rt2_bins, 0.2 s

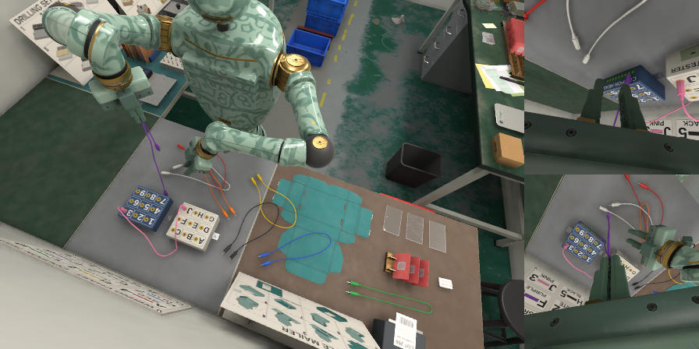R 477 -64 371, 0 -1 -100, -80 60 -1, 1. L 465 7 119, 31 -51 -80, 83 56 -3, 21. Base. Camera 760 350 875, -44 -11 -89, -36 93 6

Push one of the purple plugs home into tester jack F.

0 130 126 117 129 128 119 255 131 122 118 127 124 126 206 128 128 128
